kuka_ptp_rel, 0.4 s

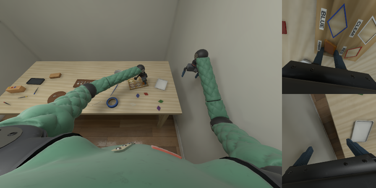R joints 33 25 -17 92 34 -116 18, 825 -345 218, 0 0 -100, 0 100 0, 110. L joints 49 24 -66 74 59 -69 -24, 870 64 26, 10 -24 -97, 91 41 0, 32. Torso joints 886. Camera 138 8 834, 57 8 -82, 14 -99 0

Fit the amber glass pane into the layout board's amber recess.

R: PTP_REL {A1 0.03, A2 -0.01, A3 -0.02, A4 -0.07, A5 -0.01, A6 0.02, A7 -0.02}
L: PTP_REL {A1 0.01, A2 -0.03, A3 -0.02, A4 -0.06, A5 -0.06, A6 0.04, A7 -0.02}
L: GRIP(32.7)
